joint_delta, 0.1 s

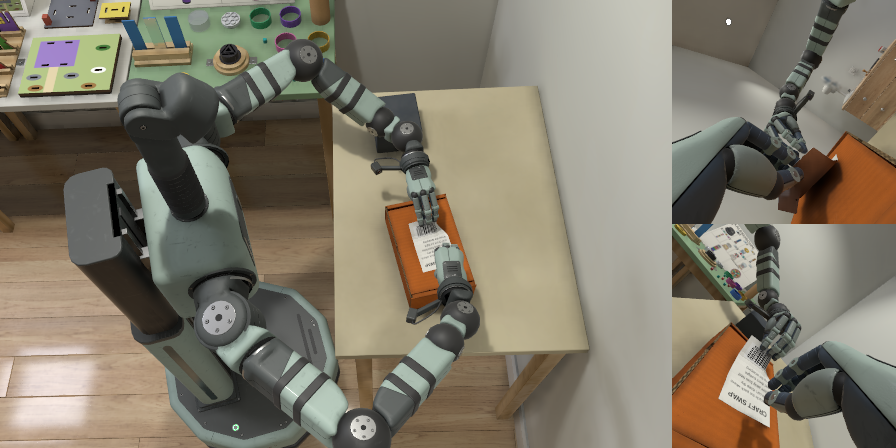R joints 102 61 67 104 15 -31 -103, 498 -132 919, 12 45 -88, 22 86 47, 2, tips 13 32 105, 18 46 106, 3 47 105, -11 47 102. L joints 89 32 56 83 -35 -42 -92, 497 -29 912, -1 -78 -63, 11 62 -77, 0, tips 13 -32 104, 19 -41 105, 3 -41 105, -11 -37 102. Torso joints 657. Base. Camera 208 -635 2155, 8 46 -88, 96 -26 -5

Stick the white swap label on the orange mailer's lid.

R457478516500487532490501t499499500i500500500m500500500r500501500 L493508522505527496486500t501491497i499506498m500503499r500500500 T498 B500500500
